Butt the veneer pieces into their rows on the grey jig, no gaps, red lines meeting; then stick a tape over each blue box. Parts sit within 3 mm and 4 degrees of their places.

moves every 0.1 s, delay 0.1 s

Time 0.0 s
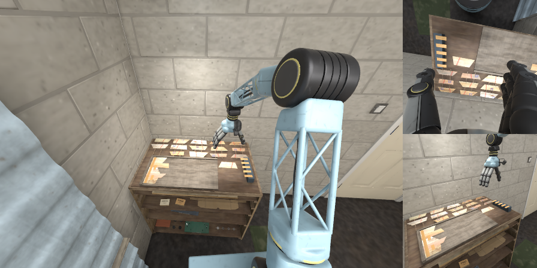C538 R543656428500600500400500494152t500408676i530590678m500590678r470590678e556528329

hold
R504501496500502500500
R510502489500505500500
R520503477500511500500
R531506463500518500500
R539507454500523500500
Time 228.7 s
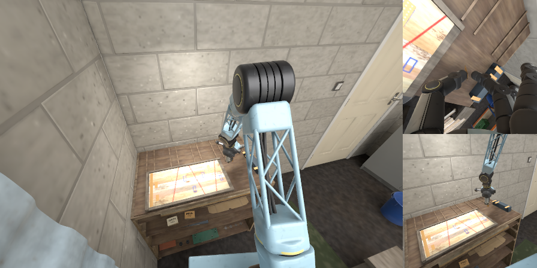C538 R549690430522591534549460577010t500480676i530615665m500514678r470609669e534534337

R437507486497468502500i500505496r500510492
R436512486497468501500i500503497r500508493
R438515487497469501500
R443515488497471501500t500501500i500501499
R458512491498478501500t500502500
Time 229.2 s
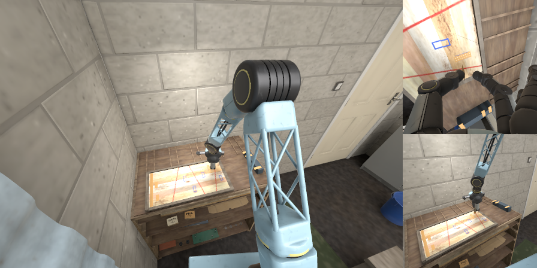C538 R515694423501593536498464593017t500476676i530623658m500516679r470624658e536534337

R472509495499486501500
R486505498499493501500t500502500
Rt500502500
R501500500500500501500t500502500
hold
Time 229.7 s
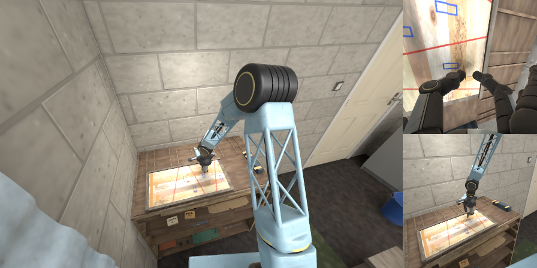C538 R502698420492594533476466591015t500478676i530625657m500516679r470624657e538537341

Rt500502500
hold
hold
hold
hold
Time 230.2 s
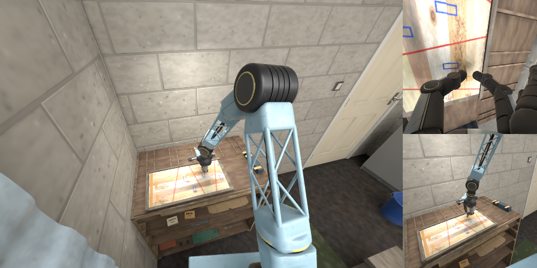C538 R502698420492594534477465591013t500480676i530625657m500516679r470624657e538537341

R500503498t500499500
R499506496499500500500
R499507495497500500500e513506509
R500506496493500499500e527510514
R502505497489500497500e533514518
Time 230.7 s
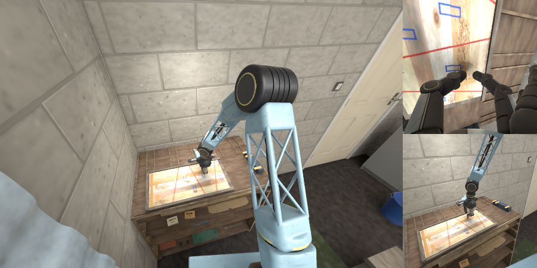C538 R502701418492595531477468592013t500479676i530625657m500516679r470624657e539538343

R501506496486500496500t500499500e530519521
R500506497484500496500e526522522
R500506497483500497500e521525523
R501505497484500497500
R501504497486500497500
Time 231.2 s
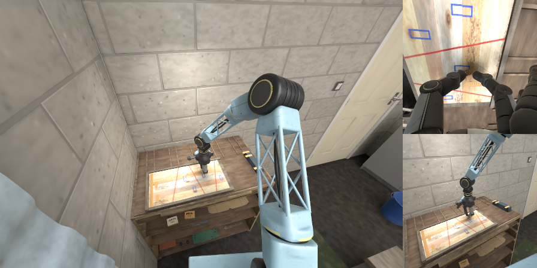C538 R502704416499600505475495597014t500479676i530624657m500516679r470624657e552547353

R500503498489499497500
R500503500492500498500
R500502500495500499500
hold
Rt500501500
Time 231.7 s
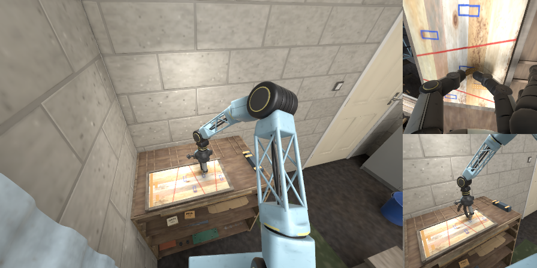C538 R502705415502599489475511596014t500479676i530624657m500516679r470624657e555556360

hold
hold
hold
hold
R501500498
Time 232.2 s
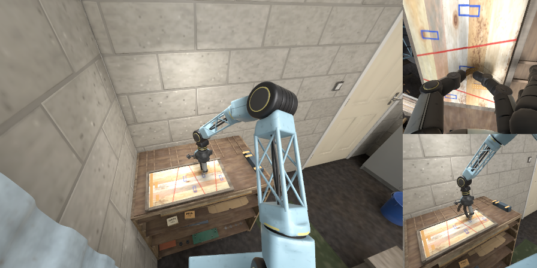C538 R502705415502599489475511596013t500479676i530624657m500516679r470624657e555556360

R501501497
R501503497
R500504499
R500504500
R501504500t500499500
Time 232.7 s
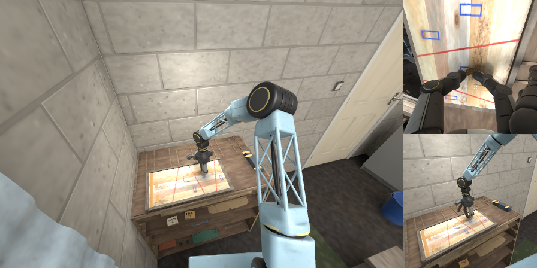C538 R502706414502599489475511596013t500480676i530624657m500516679r470624657e555556360

R501505499
R501506498
R500505498
R500503498
R500502499
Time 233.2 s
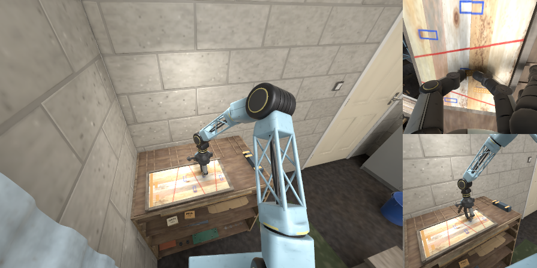C538 R502709413502599489475511596014t500478676i530624657m500516678r470624657e554557361

R500502499t500501500
R500503499501500500500
R500504499502500500500m500501500
R500504499m500502500
hold
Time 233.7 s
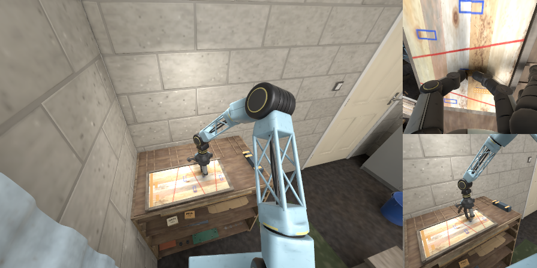C538 R502709413502600492475509596013t500479676i530624657m500515677r470624657e554557361

Rt500501500m500501501
Ri500498502r500498502
Rm500501501
R501503497t500500499m500502501r500499501
R501503495t500497500i500501500m500506501r500501499
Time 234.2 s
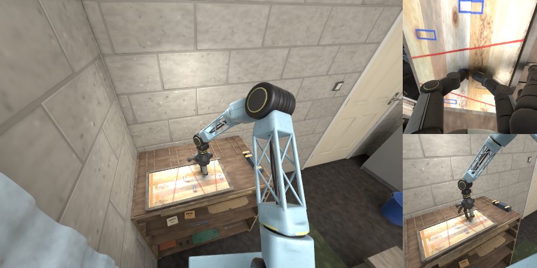C538 R502710413502600492475509596013t500479676i530623658m500515677r470623658e554556360

R501503495t500495500i500502498m500507501
Rm500506501
Rt500496500i500501499m500506502r500501499
hold
Rt500498500i500503497m500507503
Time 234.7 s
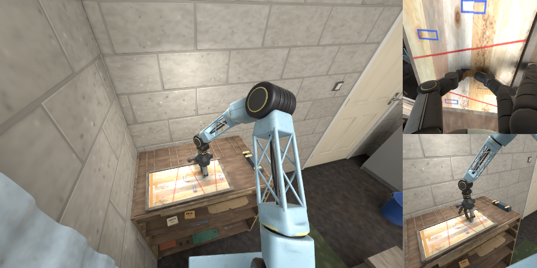C538 R503710412502600492475508596022t500474676i530622660m500520676r470624657e554556360

Rt500497500i500503497m500509503
R501503498t500494500i500503497m500514503
R501503497t500493500i500504496m500515504
R501503496t500494500m500516504
R501503495m500516504
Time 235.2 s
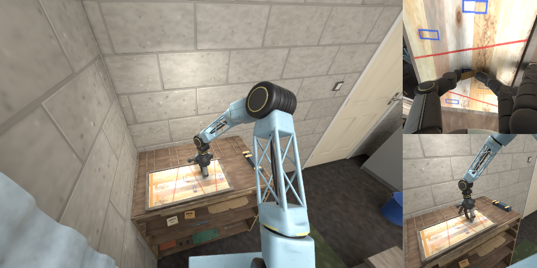C538 R503709412502600492475508596030t500470676i530622660m500523676r470625657e554555360

R501503496i500503497m500515504
Rt500499500m500510503
Rt500502500i500502498m500500501r500498501
Ri500502498m500498500r500497502
Ri500502498m500498500r500497503
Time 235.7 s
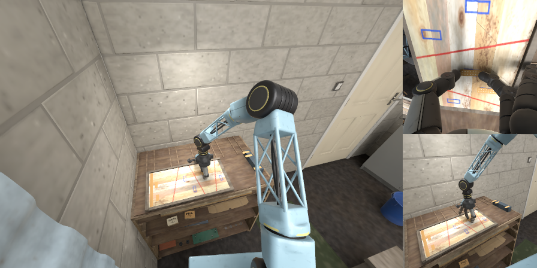C538 R503709411502600492475508596039t500467676i530620661m500530678r470623658e554554359

R500504498i500504497
R501499497500500500500t500499500i500505496m500500501r500499501
R501493496t500498500m500502501r500501499
R504491486501500500500t500496500m500504501r500503497
R507493474i500502498m500504500e505484487
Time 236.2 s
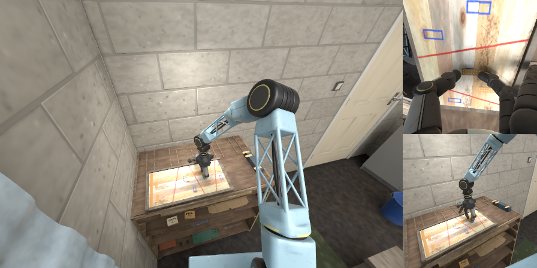C538 R504707409502600493475507597039t500467676i530623658m500530678r470622659e554553358

R507498471r500502498e505487489
R506502478e502492493
R503505488499500500500e500498498
R501505496
R500505502
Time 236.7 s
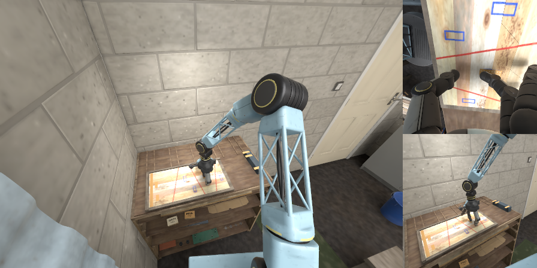C538 R506708399502600494475507597045t500464676i530623659m500533678r470624657e555547353

R499506505
R498505508
R497503509
R497502511m500504501
R497501512m500506502
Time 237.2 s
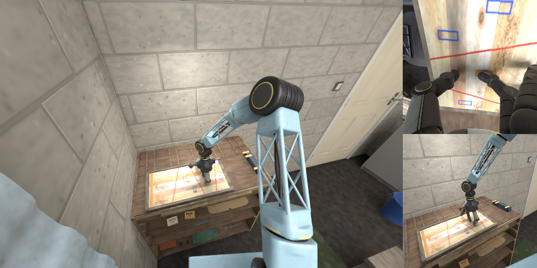C538 R505710402502600493475507597041t500464676i530623659m500529676r470624657e554550355

R497501512m500507503
R497501511m500508503
R499498508502500501500m500508502
R500494505505500501500m500509502
R500490501505500501500
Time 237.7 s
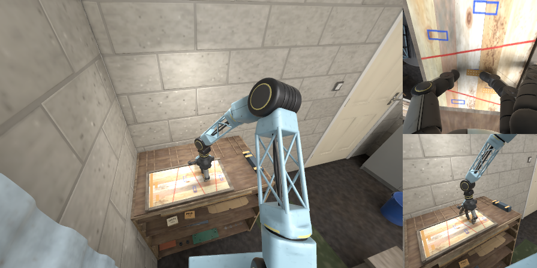C538 R504709407501600495475505597047t500464676i530623659m500535679r470624657e554552356

R500487499m500499500
R510482501502505501500m500496499
R523475503504512501500
R542474504509521501500
R557480505512529500500e503468464
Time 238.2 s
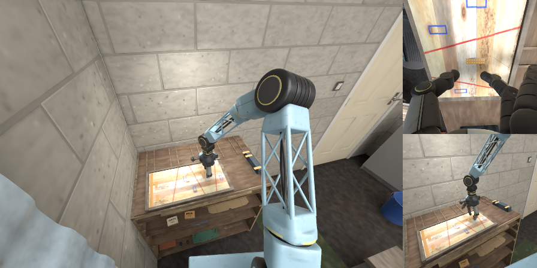C538 R510699408500600503486497599046t500464676i530623659m500534678r470624657e555543349

R563489507513532499500e494474469
R560495507512531498500e481482478
R554499506511528496500e471488486
R547500505510525495500e467493492
R543501505509522494500e466498496
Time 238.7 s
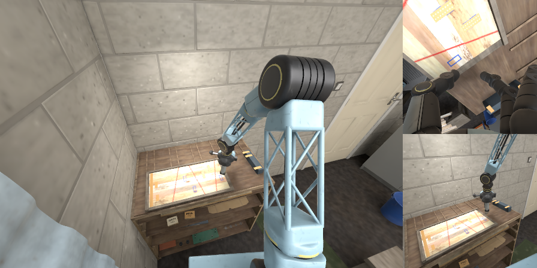C538 R541695412509597523539475589046t500464676i530623659m500534678r470625657e551531335

R541501506508521494500e462502500
R540501505507521493500e459506503
R540501505507521492500
R540501506507521492500
R543501507506523491500
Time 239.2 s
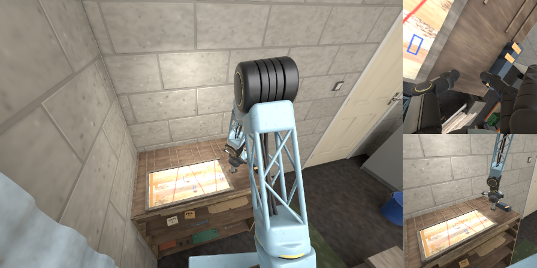C538 R563695414529592528566460564046t500464676i530623659m500534678r470625657e534532335

R552502508506528489500
R556503510506529487500
R544503508505523489500e474529524
R527502505503515492500e486520517
R513501502e491512509
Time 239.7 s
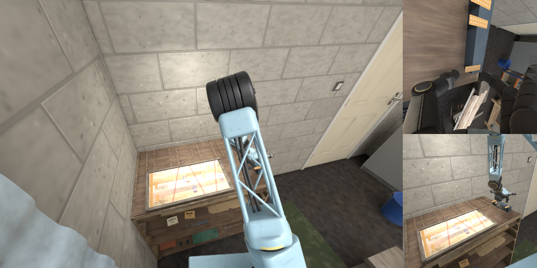C538 R589696417553583518579444526046t500464676i530623659m500534678r470625657e519544345

Re493506503
hold
hold
hold
R503509501500501500500t500501500i500502498m500499500
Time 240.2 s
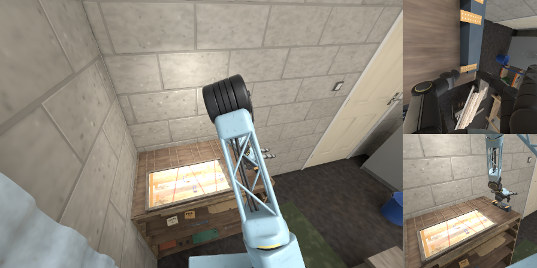C538 R590696418556581517578442523046t500464676i530623659m500534678r470625657e517547347

R505518501t500504500m500496500
R507520502t500505500m500495500
R507515502t500505500m500495500
R507508501t500505500m500495500
R505504501500500500500t500505500m500495500
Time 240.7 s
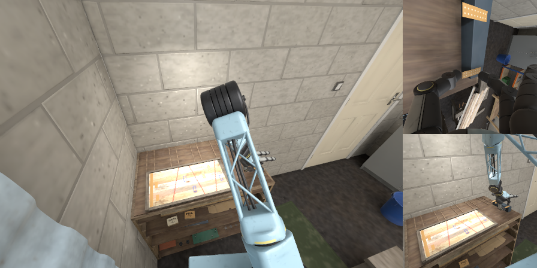C538 R593704419556581516578442522036t500469676i530622659m500529678r470625657e516553352

R502500501t500505500m500495500
R501498501t500505500m500495500
R500498500t500505500m500495500
R500498500t500505500m500495500
R499498500t500505500m500495500
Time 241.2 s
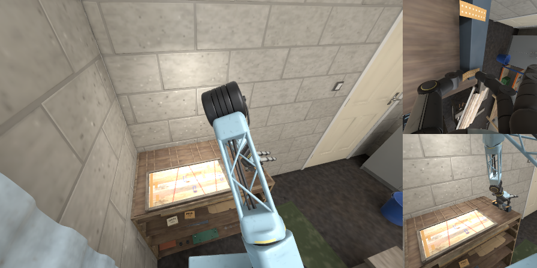C538 R594704419556581516578442522022t500476676i530622659m500521678r470625657e516554353

R499498500t500505500m500495500
R498499499t500505500m500495500
R498499499t500505500m500495500
R498500499t500505500m500495500
R498500500t500505500m500495500
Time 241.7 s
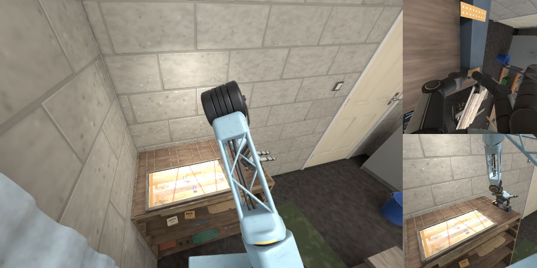C538 R593703419556581516578442522007t500483676i530622659m500514678r470625657e516553352

R499500500t500505500m500495500
Rt500505500m500495500
Rt500505500
Rt500502499i500502498m500495498r500499501
R502496500499500501500t500504497i500499501m500491495r500495504
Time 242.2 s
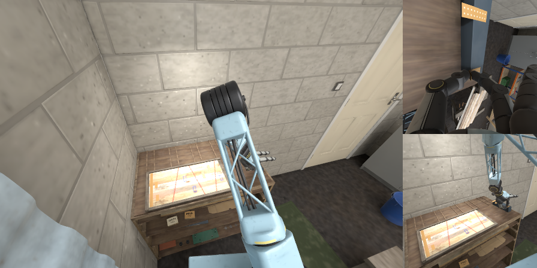C538 R593703419556581516578442522000t500488676i530622659m500510679r470625657e516553352

R504490501499500502500t500506496i500494505m500488494r500493506
R507485502499500505500i500492507r500492506
R508483502498500507500t500507497i500491507r500492506
R509480502497500509500i500493505r500492506
R508479502497500510500i500495503r500492505e546478485
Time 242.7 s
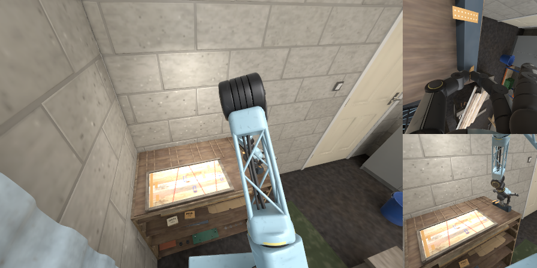C538 R595697420550585514582448524000t500488675i530612667m500507677r470615665e527546349

R505486501498500507500i500497502r500492505e528486489
R501495501r500492505
Rr500492504
Rr500492504
Rr500493504
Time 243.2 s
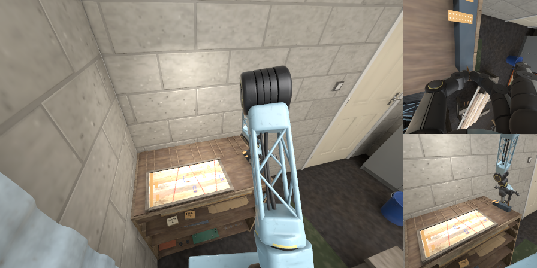C538 R597692420543589512586455525000t500488675i530605672m500507677r470602672e540540345

hold
R494499499500498500500t500504499i500501499m500495498r500499500
R485496498500495501500t500501500i500501500m500499500r500503498
R469494497500490501500t500499500i500501500m500501500
R452495496500483501500
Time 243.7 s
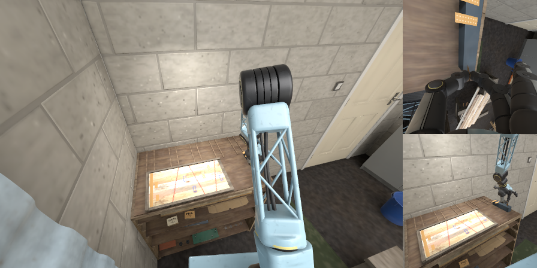C538 R593691420542590514585456529000t500488675i530605673m500508678r470599674e539539344

R438497495499478501500t500498500m500501500
R432498494499476502500m500501500
R431499494499476502500t500494500i500502499m500505500r500502499e484489482
R431500494499476502500t500492500i500508494m500507500r500512493e486491484
R430500495499475502500t500492500i500515489r500514491e487493485
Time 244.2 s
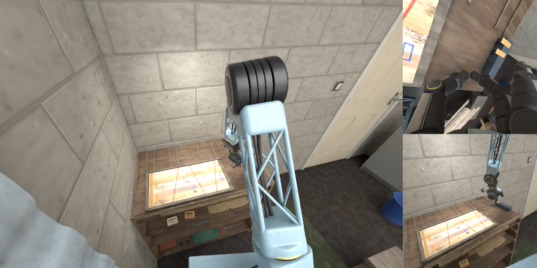C538 R559690417531591528567458561004t500484675i530606672m500512678r470601672e528533334

R430500495498475501500t500494500r500514491e489494487
R431500495498475501500t500496500i500511492r500510493e492495490
R431500495498476502500i500507494m500501500r500507495e495496493
R431501495498476502500r500506496e497498496
R431501495498475501500r500505496e498500500
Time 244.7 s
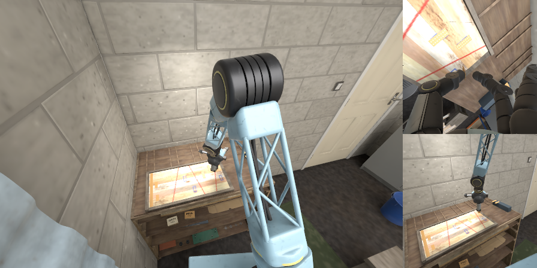C538 R522690415515592536534461586016t500477676i530622659m500516678r470619661e521530328

R431505495498475501500t500501500r500504497e498504505
R431509496498476502500i500501499e496508511
R432514496498476502500t500502500e494513515
R434516496498477501500t500502501e493515519
R445514497499480501500t500503501e495515518
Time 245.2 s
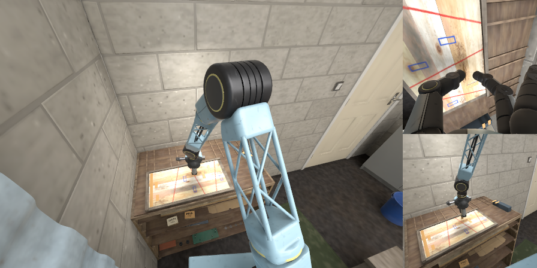C538 R485694412498593536493464593015t500478675i530623658m500517678r470625657e518533331

R462510498499486501500i500502498
R479506499499492501500
R492503500
Rt500501500
hold
